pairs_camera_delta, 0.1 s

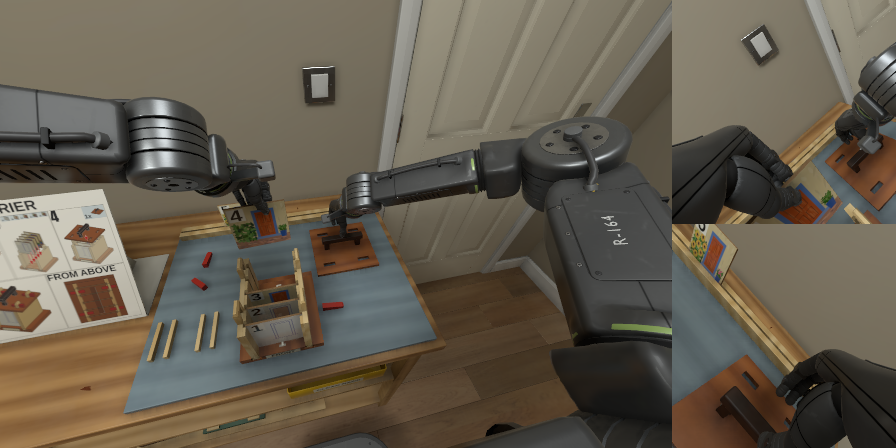R 7 9 661, 0 72 69, -36 -65 67, 36, tips 13 15 104, 18 63 105, 3 64 105, -11 64 102, -23 66 92. L -123 -32 426, 15 65 75, 5 75 -66, 0, tips 13 -33 105, 17 -45 106, 3 -44 104, -11 -39 102, -23 -41 91. Base. Head -12 44. Camera 563, 0 -72 -70

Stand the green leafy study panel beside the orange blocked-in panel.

R: position x=+0 y=+0 z=+0 grip=-1 thumb thumb_x=+0 thumb_y=+0 thumb_z=+0 index index_x=+0 index_y=+0 index_z=+0 little little_x=+0 little_y=+0 little_z=+0 | L: position x=+5 y=+29 z=-19 rotation rx=-0.1 ry=+0.2 rz=+0.3 thumb thumb_x=+0 thumb_y=-14 thumb_z=-6 index index_x=-1 index_y=+10 index_z=-4 middle middle_x=+1 middle_y=+0 middle_z=+0 ring ring_x=+1 ring_y=+3 ring_z=-2 little little_x=+0 little_y=+1 little_z=+1
